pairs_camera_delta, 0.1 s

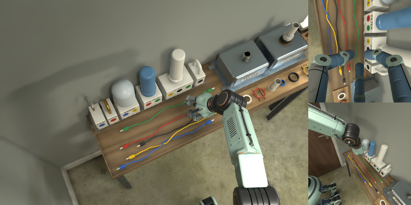R 155 16 1192, -40 6 92, 10 -99 11, 21, tips 0 -19 147, 16 9 147, -16 9 147. Base. Camera 1414, -1 -36 -93

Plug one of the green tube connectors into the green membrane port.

position x=+9 y=-4 z=+14 rotation rx=-1.4 ry=+0.4 rz=+9.0 grip=+1 thumb thumb_x=+0 thumb_y=+0 thumb_z=+0 index index_x=+0 index_y=+0 index_z=+0 middle middle_x=+0 middle_y=+0 middle_z=+0 | base forward=+0 left=+0 turn_left=+0.0
